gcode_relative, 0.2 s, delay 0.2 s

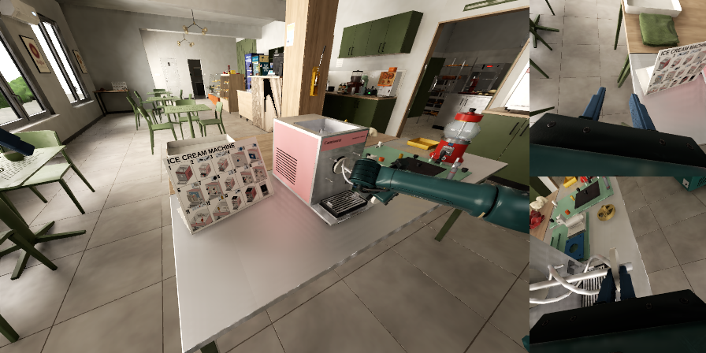R 512 -496 184, 31 -72 -62, -95 -26 -18, 9. L 511 380 412, 64 0 -77, 0 -100 0, 43. Base. Camera 118 -19 531, 85 -18 -50, -20 -98 0

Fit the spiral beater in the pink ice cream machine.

T1 G91 G1 X1.1 Y0.4 Z-3.4 A0.0 B0.0 C0.0 S0.3
